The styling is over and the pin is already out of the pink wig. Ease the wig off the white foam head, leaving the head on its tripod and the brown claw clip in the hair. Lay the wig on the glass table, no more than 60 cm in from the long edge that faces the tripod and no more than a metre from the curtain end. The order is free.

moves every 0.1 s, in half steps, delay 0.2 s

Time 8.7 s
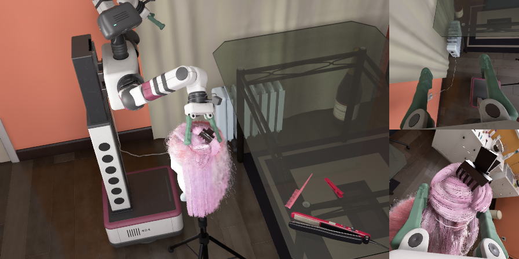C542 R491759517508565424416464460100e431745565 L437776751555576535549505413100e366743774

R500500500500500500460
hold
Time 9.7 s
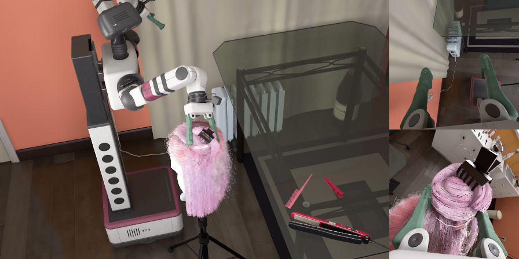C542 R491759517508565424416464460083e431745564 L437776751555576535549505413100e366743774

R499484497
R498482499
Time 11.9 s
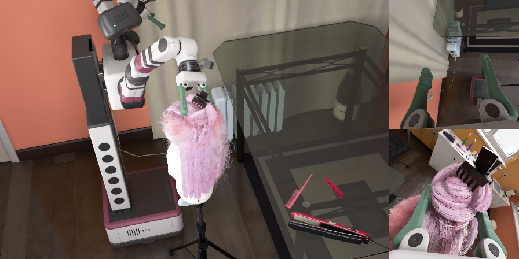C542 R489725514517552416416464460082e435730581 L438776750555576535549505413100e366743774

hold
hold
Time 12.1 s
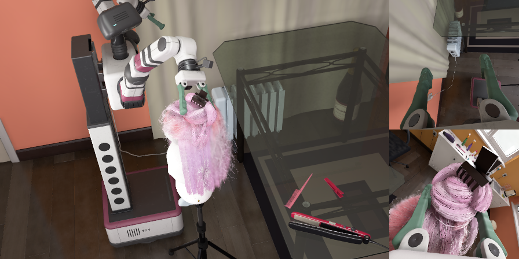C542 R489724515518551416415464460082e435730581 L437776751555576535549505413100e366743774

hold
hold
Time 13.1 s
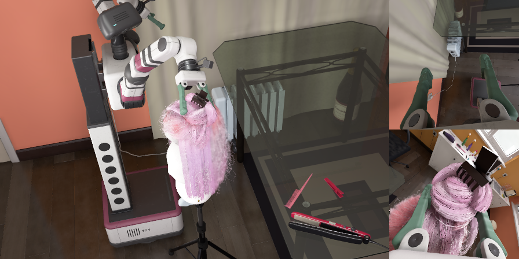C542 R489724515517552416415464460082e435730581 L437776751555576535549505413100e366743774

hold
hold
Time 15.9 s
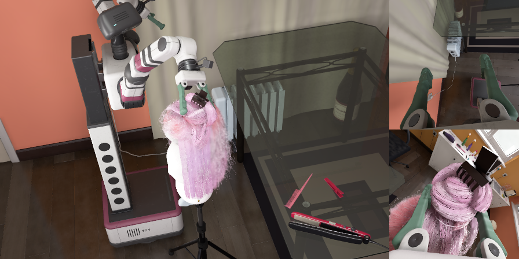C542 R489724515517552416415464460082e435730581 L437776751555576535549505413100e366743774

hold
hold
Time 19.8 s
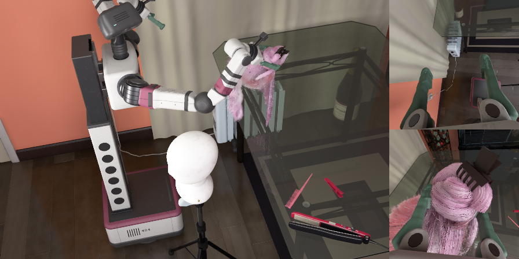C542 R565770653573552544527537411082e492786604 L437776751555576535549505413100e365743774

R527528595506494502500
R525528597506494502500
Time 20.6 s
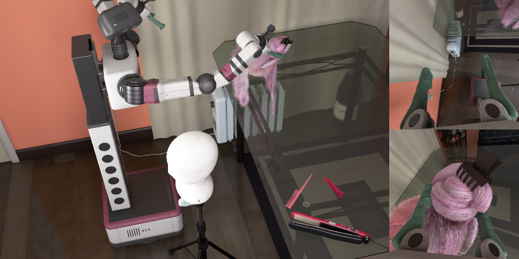C542 R574784694567552553533542416082e494785634 L437776751555576535549505413100e365743774

R519558456502510501500
R520562446502510501500
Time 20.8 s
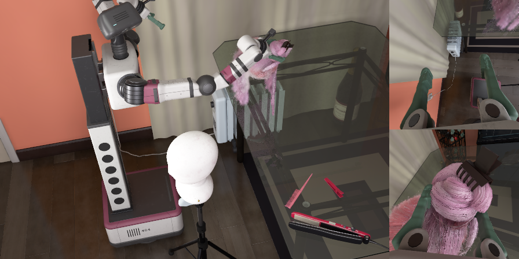C542 R576790693569551552531543415082e493788635 L437776751555576535549505413100e365744774

R518564445500510500500
R517568449500510500500
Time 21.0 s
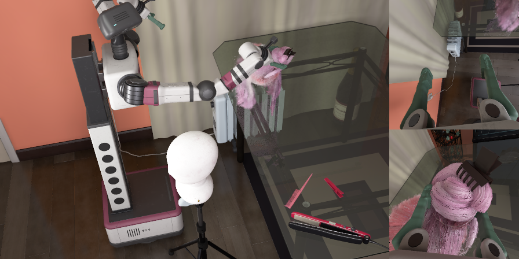C542 R578797688571551549528544415082e493793633 L437776751555576535548505413100e366744774

R516570453500510500500
R514570456500508500500
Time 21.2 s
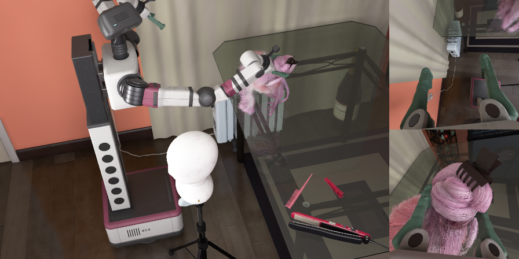C542 R580803683572551547526544414082e492799630 L437776751555576535548505413100e366744774

R513570460500508500500
R510566463500508500500
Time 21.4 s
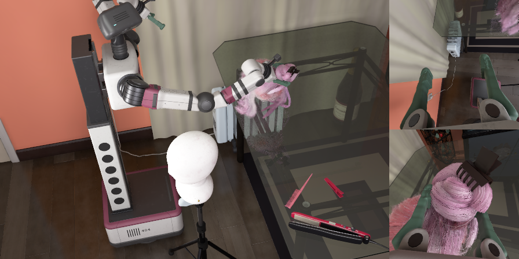C542 R582813677574551544522543413082e491804627 L437776751555576535548505413100e366744774

R508560469500506500500
R506554477500504500500
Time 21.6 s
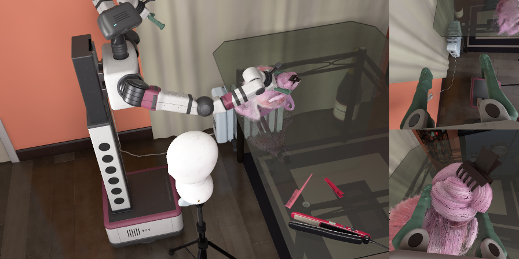C542 R584821672575551542519543412082e490808625 L437776751555576535549505413100e366744774

R504550482499504502500
R504544489
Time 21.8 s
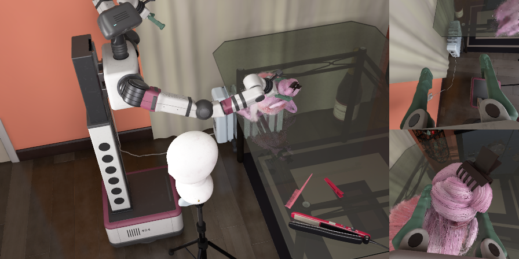C542 R585826670576551540518543412082e489811623 L437776751555576535549505413100e366744774

R503540491500502500500
R501532492
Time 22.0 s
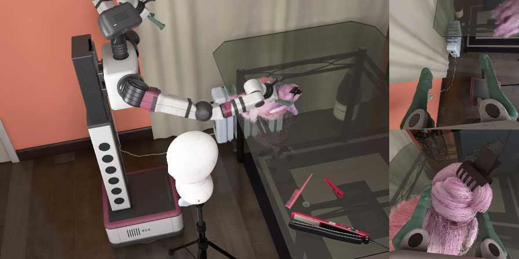C542 R585831668576551539516543411082e488813623 L437776751555576535549505413100e366744774

R501524492500502500500
R502516494
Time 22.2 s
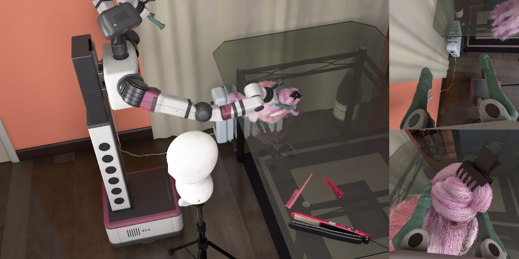C542 R586836667577551539516543411082e488814623 L437776751555576535549505413100e366744774

R501512498
hold
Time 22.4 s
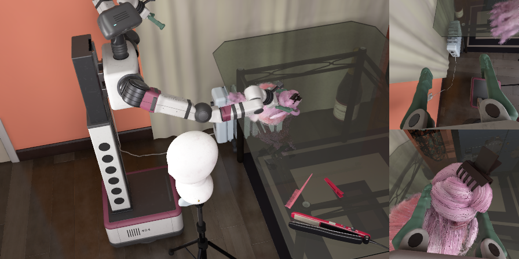C542 R586839666577551538515544411082e487815623 L437776751555576535549505413100e366744774

hold
hold
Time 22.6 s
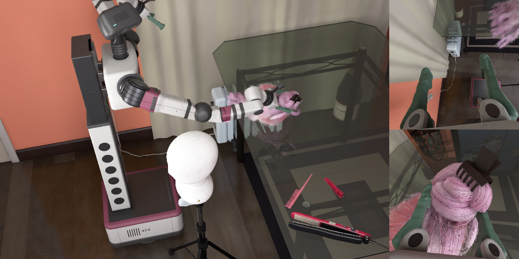C542 R586840666577551538515544411082e488814623 L437776751556576535549505413100e366744774

hold
hold
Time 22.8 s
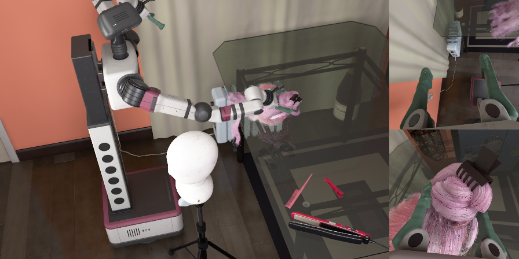C542 R586840666577551538515543411082e488814624 L437776751556576535549505413100e366744774

hold
hold
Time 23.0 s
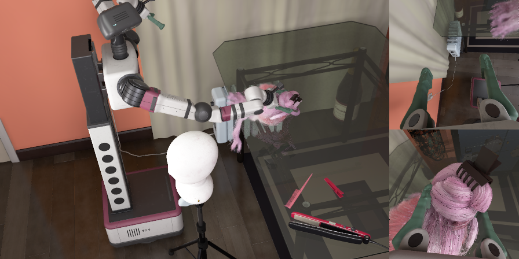C542 R586840666577552538515544411082e488814624 L437776751556576535549505413100e366744774

hold
hold
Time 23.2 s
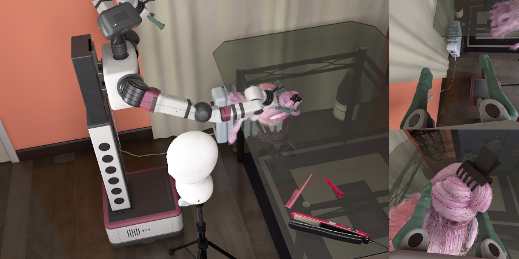C542 R586840666577551538515543411082e488814624 L437776751556576535549505413100e366744774

hold
hold
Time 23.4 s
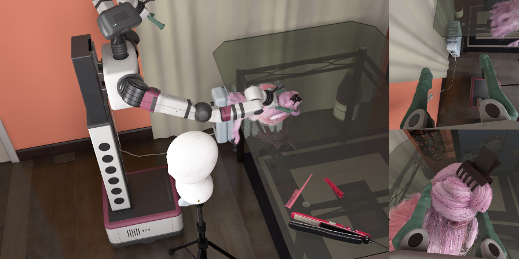C542 R586840666577551538515543411082e488814624 L437776751556576535549505413100e366744774

R500506500500500500518
hold
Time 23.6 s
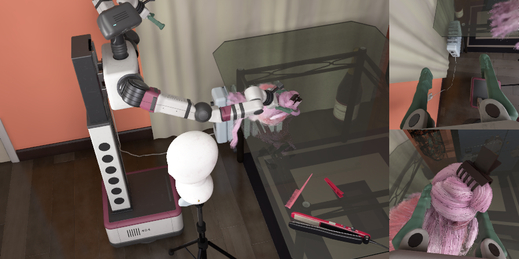C542 R586840666577551538515544411082e488814624 L437776751556576535549505413100e366744774

hold
hold
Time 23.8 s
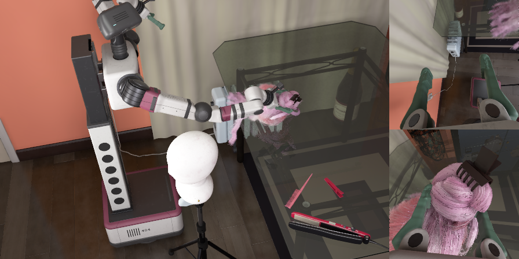C542 R586840666577551538515544411082e488814624 L437776751556575535549505413100e366744774

R500500500
hold
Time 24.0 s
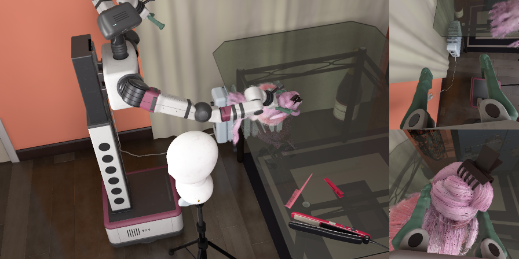C542 R586840666577552538515543411085e488814624 L437776751556576535549505413100e366744774

hold
hold
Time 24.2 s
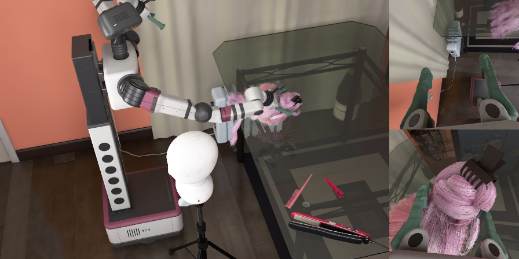C542 R586841666577552538515544411100e487815624 L437776751555576535549505413100e366744774

R499498497
R495494496
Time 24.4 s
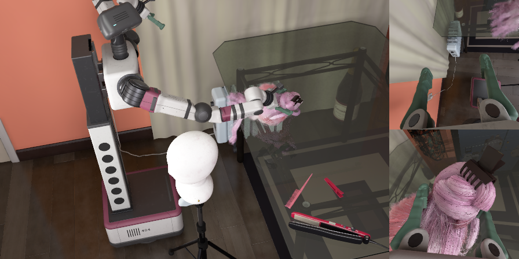C542 R586840666577551538515543411100e487815623 L437776751555576535549505413100e366744774

R489486494
R480472491
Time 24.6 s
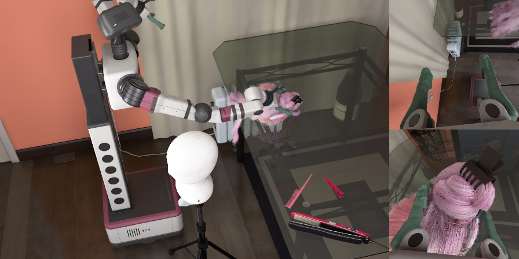C542 R586840665577551538515544411100e487815623 L437776751555576535549505413100e366744774

R469462486
R462456481
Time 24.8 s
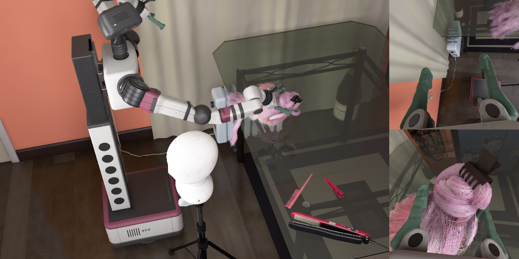C542 R584838665577551538515544411100e487816622 L437776751555576535549505413100e366744774

R460450481
R458444480
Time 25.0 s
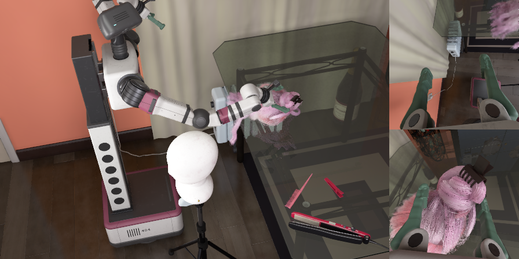C542 R580834663577551538515543411100e485819619 L437776751555576535549505413100e366744774

R453436476
R449428475
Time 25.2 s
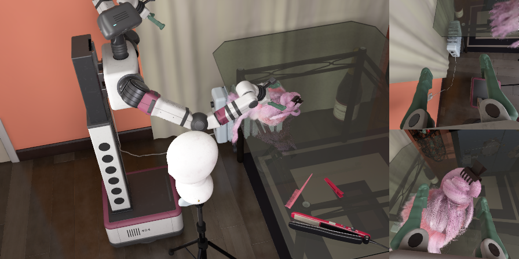C542 R576828660577551538515543411100e484821615 L437776751555576535549505413100e366744774

R447426476
R447428476
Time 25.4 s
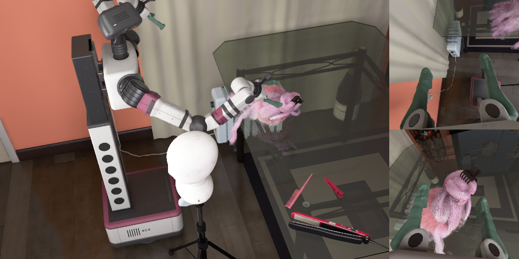C542 R570820658577551538515543411100e483821610 L437776751555576535549505413100e366744774

R454436479
R467452485
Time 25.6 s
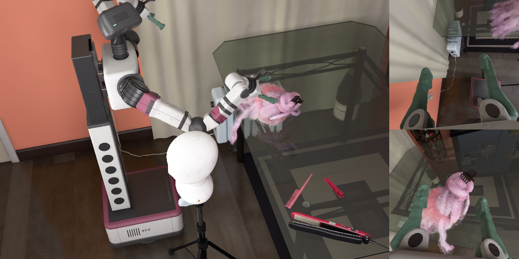C542 R564812655577551538515543411100e483819606 L437776751555576535549505413100e366744774

R480472491
R492488497
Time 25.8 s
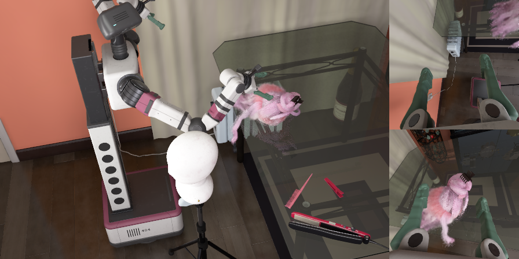C542 R559805652577551538515543411100e483816602 L437776751555576535549505413100e366744774

hold
hold
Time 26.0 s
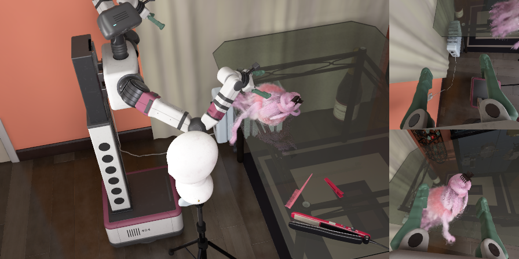C542 R558803652577551538515544411100e483815600 L437776751555576535549505413100e366744774

hold
hold
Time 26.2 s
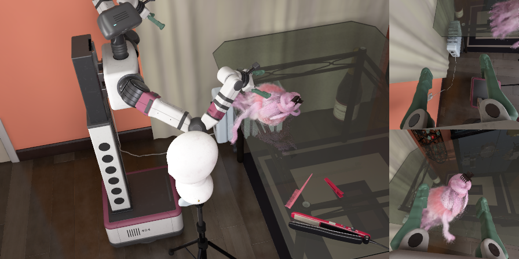C542 R558803652577551538515544411100e483814599 L437776751555576535549505413100e366744774

hold
hold
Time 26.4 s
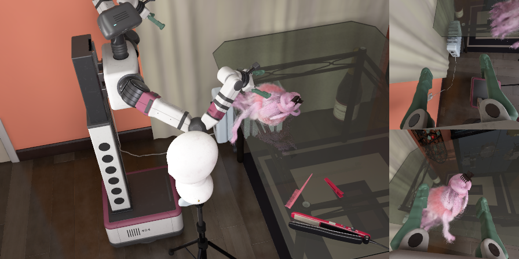C542 R558803652577551538515544411100e483814600 L437776751555576535549505413100e366744774

hold
hold
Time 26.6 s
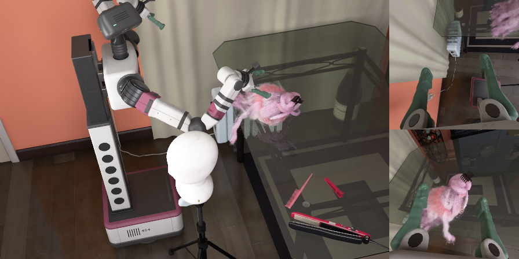C542 R558803652577551538515544411100e483814600 L437776751555576535549505413100e366744774

hold
hold
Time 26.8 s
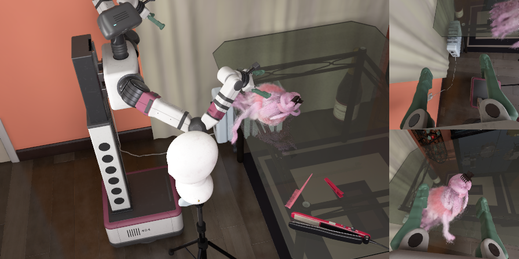C542 R558803652577551538515544411100e483814600 L437776751555576535549505413100e366744774

hold
hold
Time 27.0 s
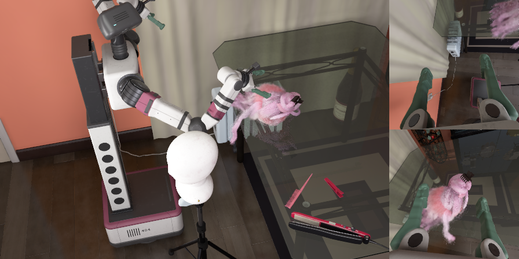C542 R558803652577551538515544411100e483814600 L437776751555576535549505413100e366744774

hold
hold
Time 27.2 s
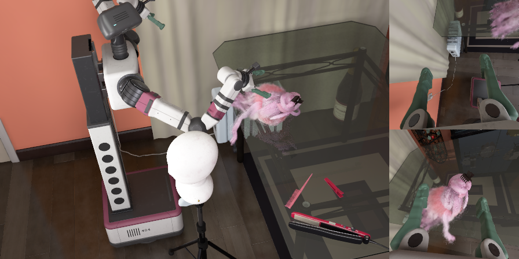C542 R558803652577551538515544411100e483814600 L437776751555576535549505413100e366744774

hold
hold
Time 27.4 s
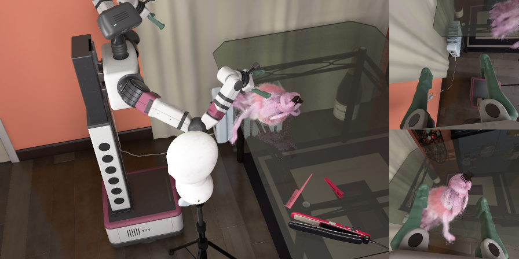C542 R558803652577551538515544411100e483814600 L437776751555576535549505413100e366744774

hold
hold
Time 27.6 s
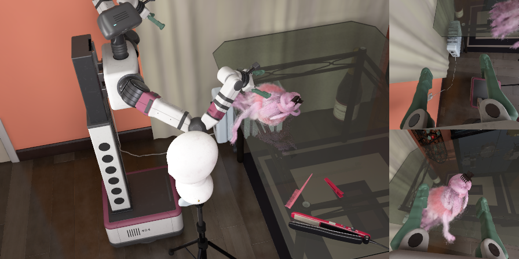C542 R558803652577551538515544411100e483814600 L437776751555576535549505413100e366744774

hold
hold
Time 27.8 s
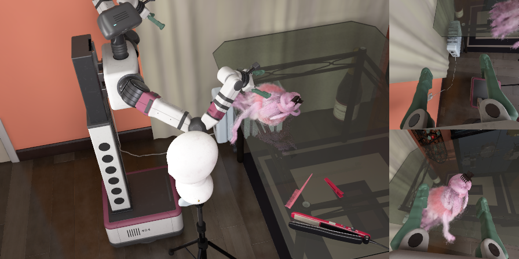C542 R558803652577551538515544411100e483814600 L437776751555576535549505413100e366744774

hold
hold
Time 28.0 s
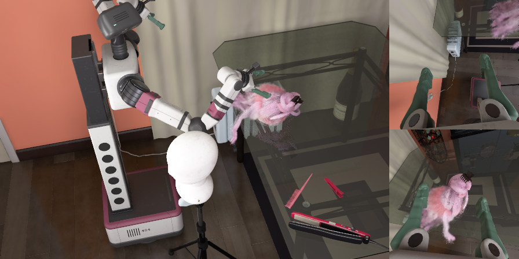C542 R558803652577551538515544411100e483814600 L437776751555576535549505413100e366744774

done
